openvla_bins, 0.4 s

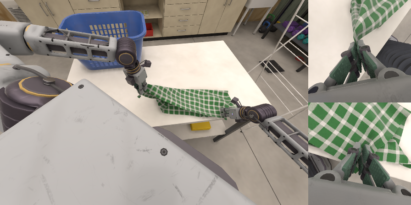R 430 58 747, -9 5 99, 98 -15 10, 7. L -62 -69 634, 16 48 86, 82 43 -39, 3. Camera 693, 0 -53 -85

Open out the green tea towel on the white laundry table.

127 128 128 128 128 128 5 128 128 128 128 128 128 13
